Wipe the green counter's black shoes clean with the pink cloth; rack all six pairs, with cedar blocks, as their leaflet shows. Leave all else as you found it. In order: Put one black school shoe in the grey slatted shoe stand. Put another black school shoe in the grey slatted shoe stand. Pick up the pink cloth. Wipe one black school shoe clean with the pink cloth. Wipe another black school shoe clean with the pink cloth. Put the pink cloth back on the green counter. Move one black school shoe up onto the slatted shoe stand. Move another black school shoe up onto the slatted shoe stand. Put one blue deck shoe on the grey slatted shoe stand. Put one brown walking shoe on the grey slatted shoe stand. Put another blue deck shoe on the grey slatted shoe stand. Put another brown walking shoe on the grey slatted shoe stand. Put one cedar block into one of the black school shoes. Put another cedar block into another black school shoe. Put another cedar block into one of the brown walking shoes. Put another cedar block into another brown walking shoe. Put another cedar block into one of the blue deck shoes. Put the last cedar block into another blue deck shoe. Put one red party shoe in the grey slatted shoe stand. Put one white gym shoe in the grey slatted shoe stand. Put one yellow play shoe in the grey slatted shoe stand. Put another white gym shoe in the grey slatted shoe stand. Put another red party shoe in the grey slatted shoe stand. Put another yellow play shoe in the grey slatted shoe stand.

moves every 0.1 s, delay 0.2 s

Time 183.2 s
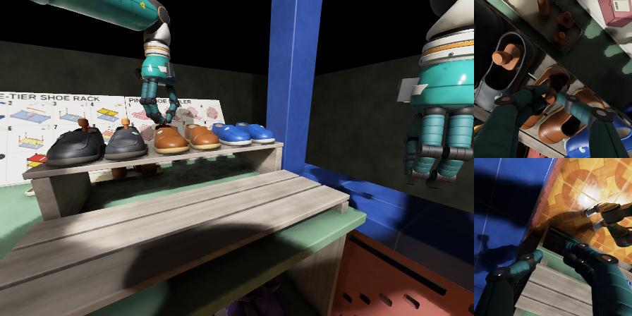C515 R570523314501600502449503414030t500476646i512524647m488523647e624441266 L452506373500600497543503590013t500515644i512485646m488484646e425456306 E500515

hold
Lt500502501
Li500499500
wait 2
R500492500500506500500 L500492500
R501481502501514499500 L500482499
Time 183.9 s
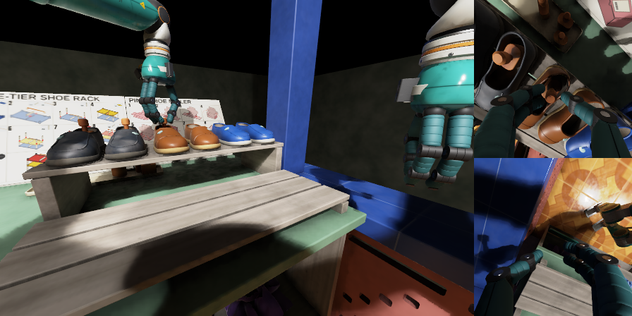C515 R570523314501600502449503414030t500476646i512524647m488523647e624441266 L452506373500600497543503590024t500521646i512480647m488480646e425456306 E500515

R503466504502525499500 L499473492500502500500
R504458505503532500500 L497470483500505500500
R503465503503527500500 L495480473501508500500
R502477502501517500500e499491495 L494493464501510500500
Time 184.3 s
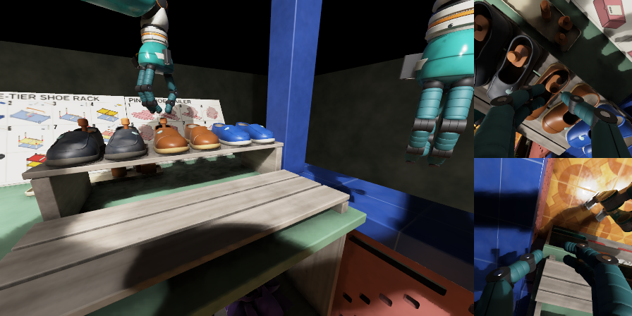C515 R571513315502600504427505432031t500476646i512524647m488523647e624439264 L451497371500600497545503589024t500521646i512480646m488480646e425452305 E500515

R501487502500510500500 L492502456500512500500
R500494501500505500500 L491505450500513499500
L490507445500515499500
L490507441499516499500
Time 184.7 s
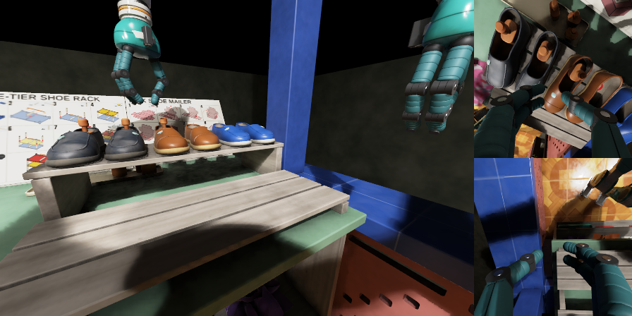C515 R572504316503600506413506451031t500476646i512524647m488523647e624436261 L448494355499600499559501581024t500521646i512480646m488480646e407449298 E500515

L489508439499517500500
L489509438500517500500e466496465
L490508439500516500500e468496463
L490508441499516500500e472496463
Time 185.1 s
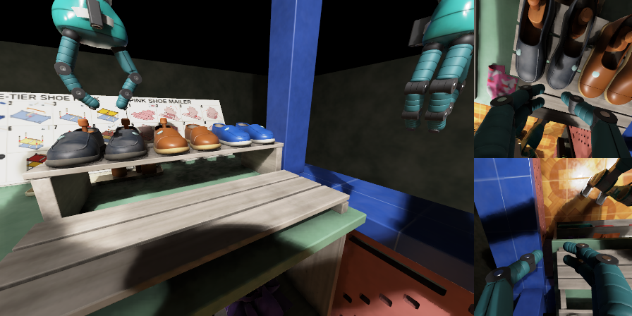C515 R572503316503600506413506452031t500476646i512524647m488523647e624436261 L443497329499600500576501565024t500521646i512480646m488480646e388450285 E500515

L491507447499515499500
L493505462499510499500
L496503477499506500500
L499502491499503500500
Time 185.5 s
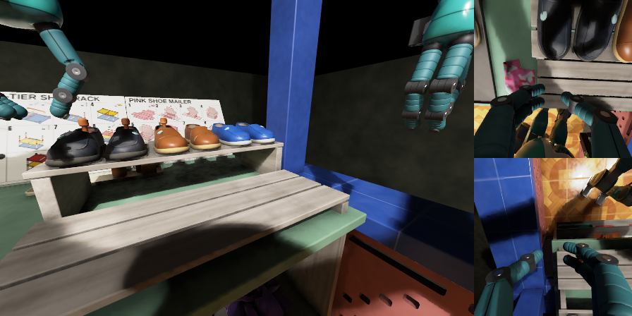C515 R572503316503600506413506451031t500476646i512524647m488523647e624436261 L439500305500600501589500547024t500521646i512480646m488480646e376448269 E500515

L500501498
hold
hold
B500500501
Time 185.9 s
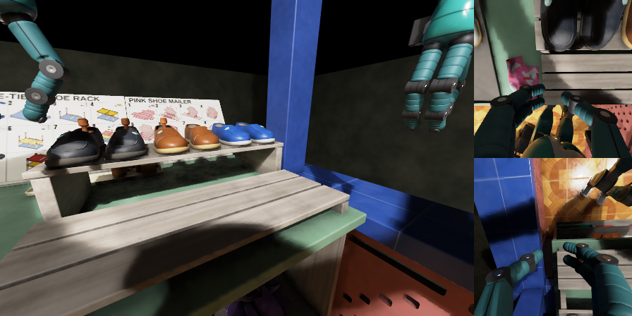C515 R572503316503600506413506451031t500476646i512524647m488523647e624436261 L438501301500600500590500543024t500521646i512480646m488480646e373448265 E500515

B500500506
B500501515
B500502525
B500503534
B500503543
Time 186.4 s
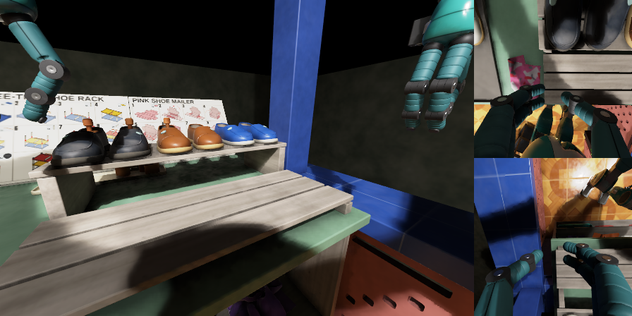C515 R572503316503600506413506451031t500476646i512524647m488523647e624436261 L438501301500600500590500543024t500521646i512480646m488480646e373448265 E500515

B500504551
B500504558
B500505564
B500505570
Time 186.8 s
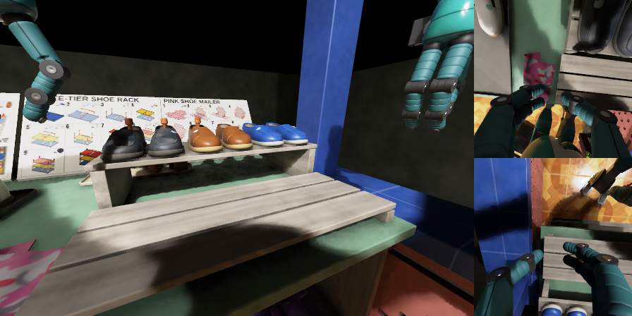C515 R572503316503600506413506451031t500476646i512524647m488523647e624436261 L438501302500600500590500543024t500521646i512480646m488480646e373448265 E500515

B500506574
B500506577
B500506580
B500506581
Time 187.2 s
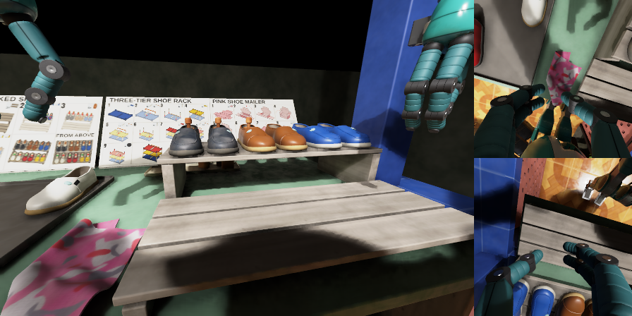C515 R572503316504600506413506451031t500476646i512524647m488523647e624436261 L438501302500600500590500543024t500521646i512480646m488480646e373448265 E500515

B500506581
B500506580
B500506577
B500506573
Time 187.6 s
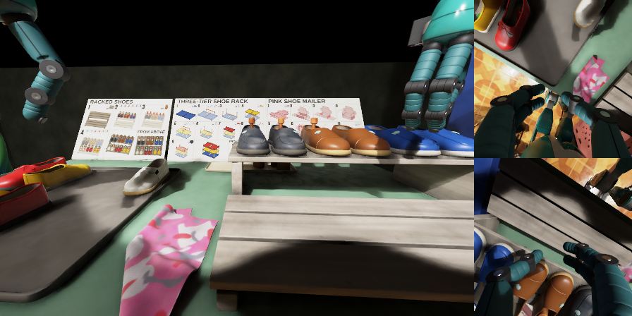C515 R572503316504600505413506451031t500476646i512524647m488523647e624436261 L438501302500600500590500543024t500521646i512480646m488480646e373448265 E500515

B499505569
B499504564
B500504558
B501504550
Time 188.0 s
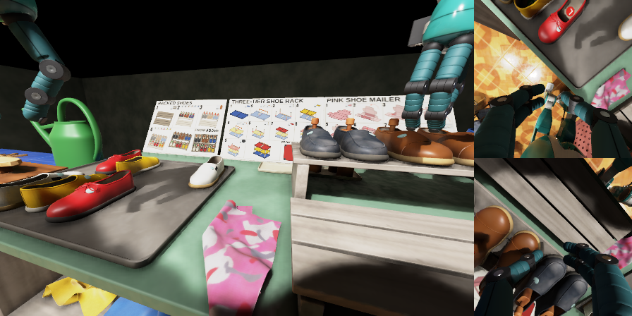C515 R572503316504600505413506451031t500476646i512524647m488523647e624436261 L438501302500600500590500543024t500521646i512480646m488480646e373448265 E500515

B500503541
B500503533
B500502524
B500501515
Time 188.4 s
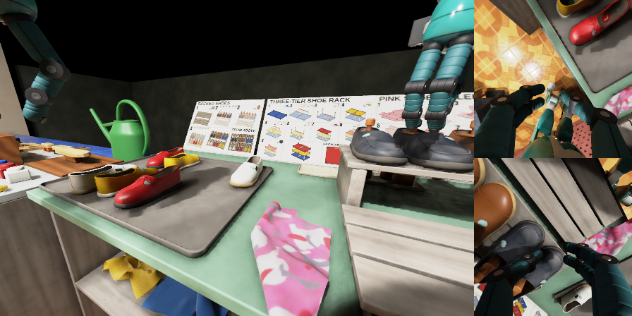C515 R572503316504600505413506451031t500476646i512524647m488523647e624436261 L438501302500600500590500543024t500521646i512480646m488480646e373448265 E500515

hold
hold
hold
hold
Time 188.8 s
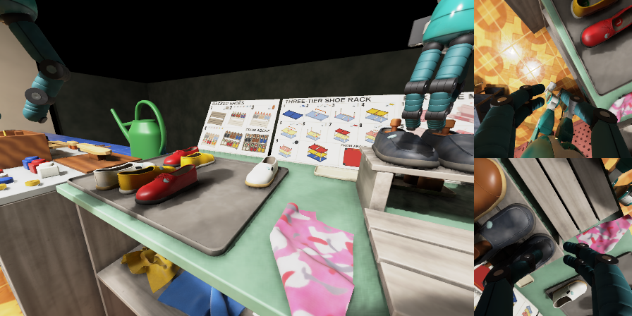C515 R572503316504600506413506451031t500476646i512524647m488523647e624436261 L438501302500600500590500543024t500521646i512480646m488480646e373448265 E500515

hold
R504494506 L502500499500501500500
R510489514 L504500499500502500500
R521487528 L503500499
